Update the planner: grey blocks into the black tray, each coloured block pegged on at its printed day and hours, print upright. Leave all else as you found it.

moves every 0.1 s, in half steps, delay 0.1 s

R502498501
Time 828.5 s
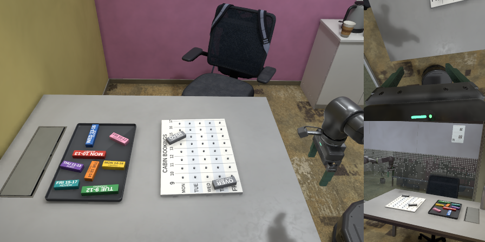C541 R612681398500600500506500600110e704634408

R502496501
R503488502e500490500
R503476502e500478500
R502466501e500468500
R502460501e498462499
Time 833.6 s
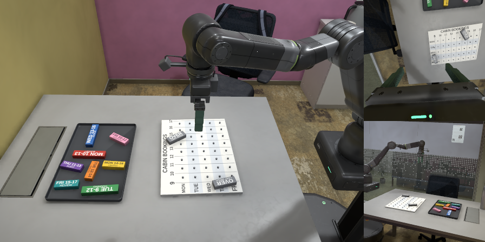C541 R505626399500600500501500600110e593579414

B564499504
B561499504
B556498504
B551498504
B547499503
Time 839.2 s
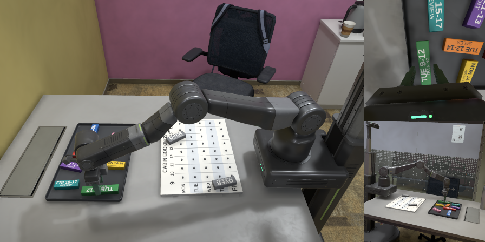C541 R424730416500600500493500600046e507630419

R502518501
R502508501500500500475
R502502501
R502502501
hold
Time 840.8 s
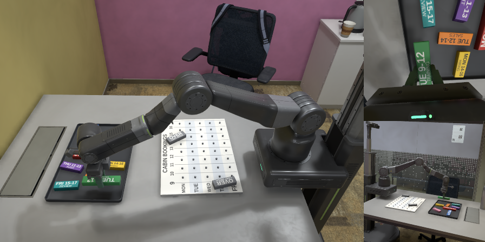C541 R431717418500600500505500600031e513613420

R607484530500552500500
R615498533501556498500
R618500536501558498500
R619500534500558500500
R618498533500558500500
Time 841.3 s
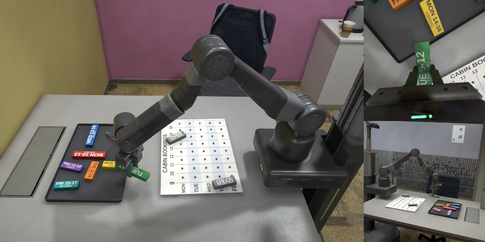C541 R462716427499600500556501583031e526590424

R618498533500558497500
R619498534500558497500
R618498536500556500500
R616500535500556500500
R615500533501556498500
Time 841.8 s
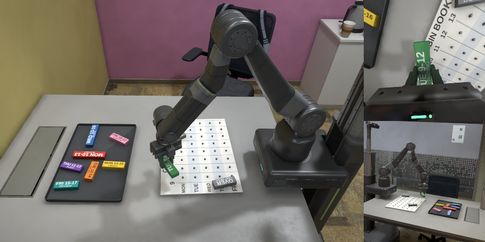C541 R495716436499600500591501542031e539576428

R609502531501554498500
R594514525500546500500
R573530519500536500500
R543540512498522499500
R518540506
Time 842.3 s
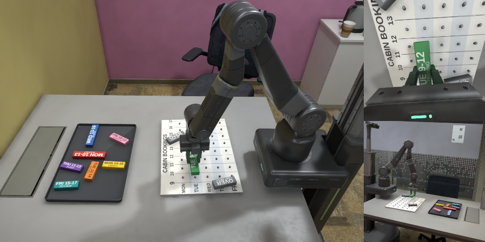C541 R517722442499600500600501504031e540574430

R506528502
R502514501
R500504500
hold
hold
hold
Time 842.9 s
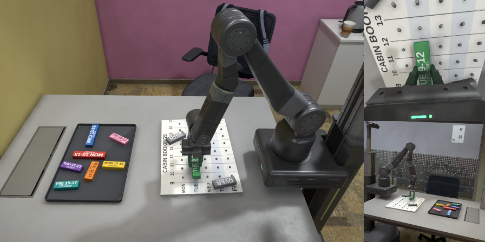C541 R517726442500600499600500504031e536578429

hold
R502500501
R499504504
R498506506
R498508503
R499510502
R502510501
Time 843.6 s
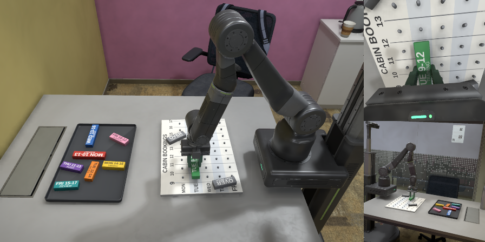C541 R516728443500600499600500504031e534580430

R503510500
R503510500
R500508500
R500506500
hold
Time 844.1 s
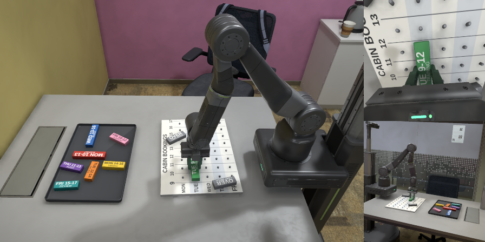C541 R516731443500600499600500504031e532582429

R502502501500500500500
R502502501
hold
hold
R502500501
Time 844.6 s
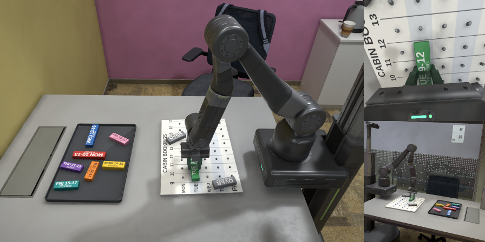C541 R516731443500600499600500504031e532582429

R502498501502500501511
hold
hold
hold
hold
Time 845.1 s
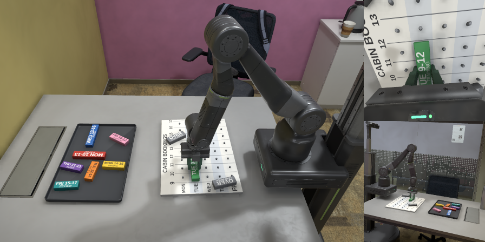C541 R516731443500600500600500504041e532582429

hold
R503498500
R503488500
R502472501
R499450504500504500500
R496432512500508500500
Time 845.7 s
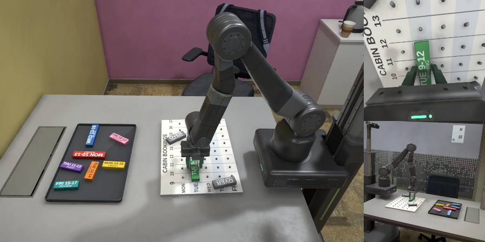C541 R516727443500600500600500503042e537577430

R483440542500528500500
R469464579500552500506
R456484602500566500500
R452494611500574500500
R453500613500574500500
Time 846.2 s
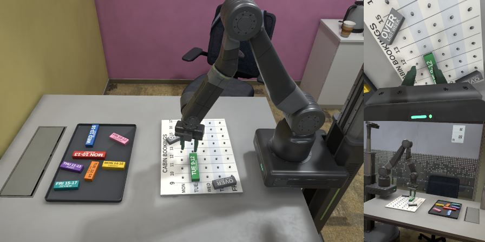C541 R508716462500600500592500462048e541573447

R456500609500572500500
R462500591502562501500
R471502568503546500500
R483504540503526500500
R494508515502510501500
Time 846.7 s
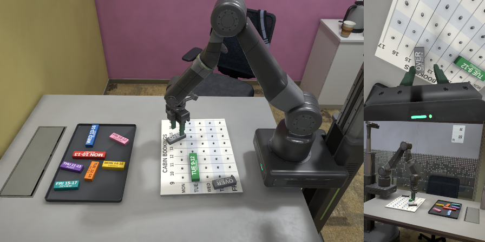C541 R498716486500600500558500418048e537578460

hold
R501502498
R501500498500500500500
hold
hold
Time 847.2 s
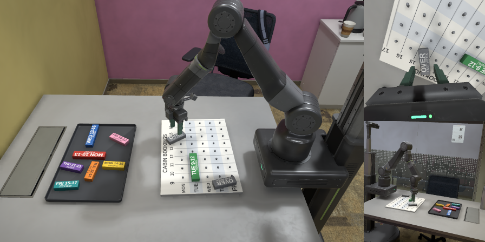C541 R497717487500600500555500417048e536579461

R502506497
R502518497
R501530498500498500500
R501538498
R501536498
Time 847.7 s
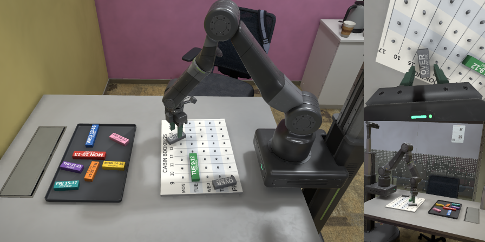C541 R497724487500600500556500417048e532583462

R503528500
R503518500
R503510500500500500473
R501504498
R501502498
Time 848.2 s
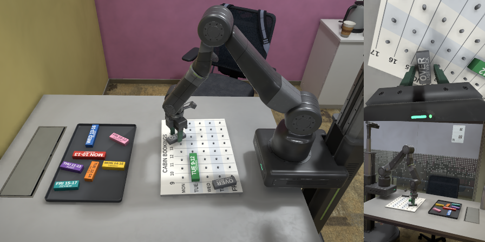C541 R497729487500600500556500417048e529587462

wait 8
R502500497
hold
hold
R504486498
R502470497
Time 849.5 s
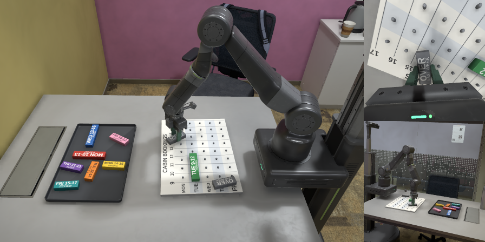C541 R497729487500600500556500417031e529586462

R499444494500500500500
R490430487502496501500
R465444464500484500500
R439468437500474500500
R424486421500466500500
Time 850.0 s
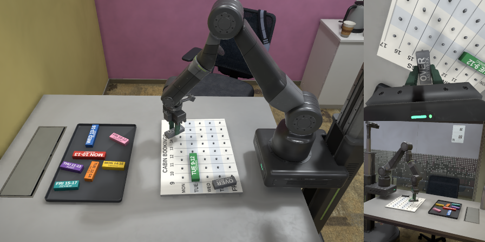C541 R492716481500600500563500422031e535579455

R419494415500464500500
R416498412500464500500
R416498412499462502500
R416498412499462502500
R416498412499462502500
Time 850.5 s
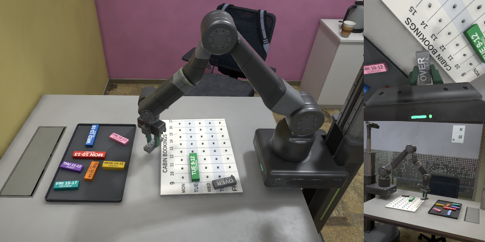C541 R468714457500600500586500449031e526587440

R416498412499462502500
R417498413499464502500
R417498413500464500500
R419502417500464500500
R429512427499468502500
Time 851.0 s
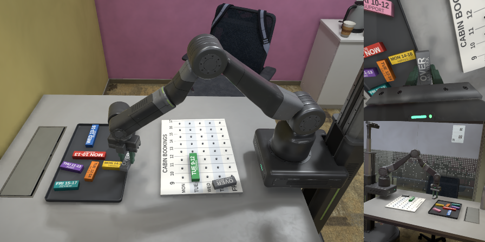C541 R445714433501600501598500482031e517602427

R445524444499476502500
R468534466499486502500
R488538486499494502500
R498528499
R502514501
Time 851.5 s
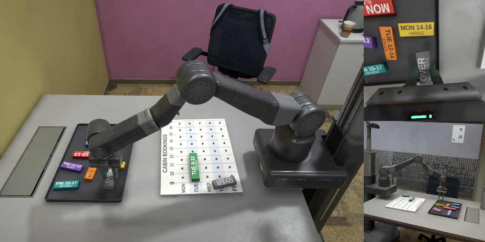C541 R434723422500600500600500498031e512614422

hold
hold
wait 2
R500498503
hold
R500498503
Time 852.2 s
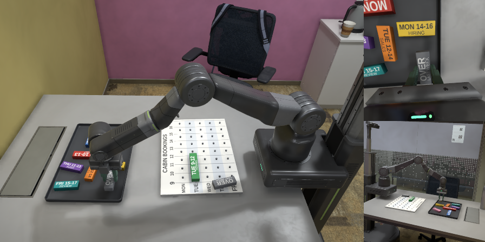C541 R434724422500600500600500498031e512614422

hold
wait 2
R502506501
R503514502
R503522502500498500500
R502524501
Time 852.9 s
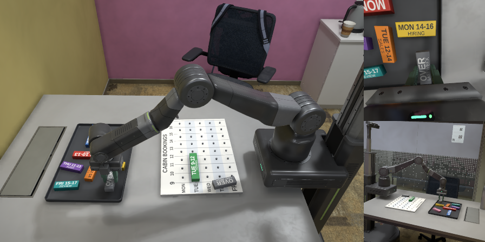C541 R434727423500600500600500499031e511616422

R502522501
R502516501
R502508501
R503504500
hold
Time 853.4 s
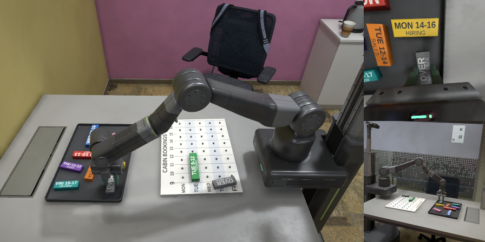C541 R434731423500600500600500499031e510619422

hold
hold
hold
R502498501500500500511
hold
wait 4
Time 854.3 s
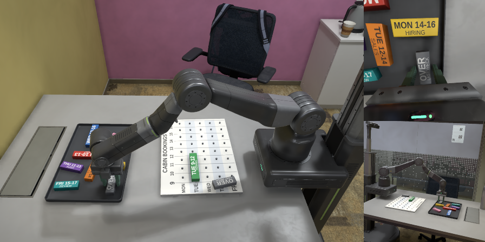C541 R434731423500600500600500499042e510619422

R502496501
R502486501
R502472501
R502450504500498500500
R502436511500494500500
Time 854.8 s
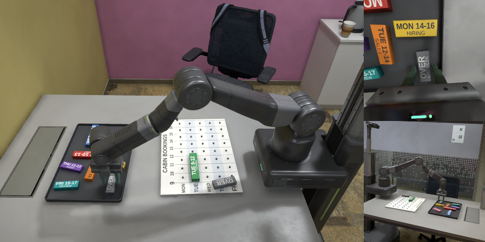C541 R434726423500600500600500500042e511615422

R500440540500482500500
R499456572500468500506
R495476596500456500500
R495492611500450500500
R495498616500448500500
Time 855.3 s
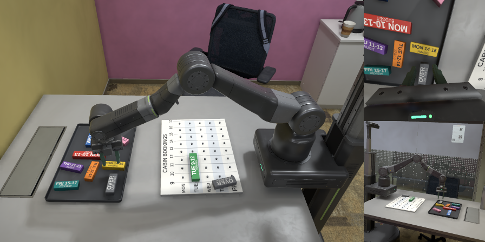C541 R433716443500600500595500531048e512609434

R497498618500446500500
R495498616500446500500
R495500616500446500500
R495498611500448500500
R496500602500454500500
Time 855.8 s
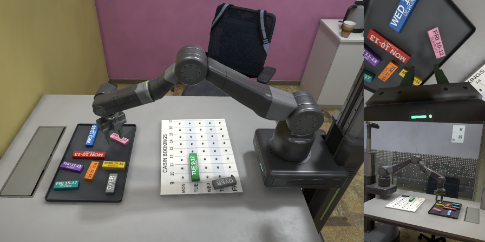C541 R431716475500600499567500574048e510614452

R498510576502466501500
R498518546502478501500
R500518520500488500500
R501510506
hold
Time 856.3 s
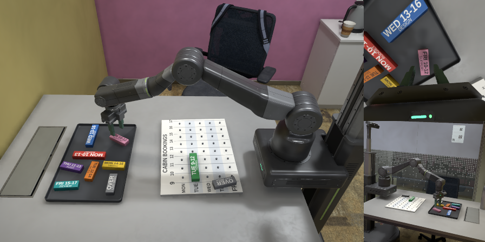C541 R431720488500600499552501585048e509620459

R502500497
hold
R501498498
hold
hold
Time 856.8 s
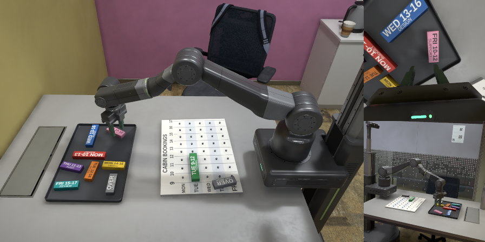C541 R431720487500600500552500585048e509620459

R500502507
R495508516
R493522520
R495538516
R498546509
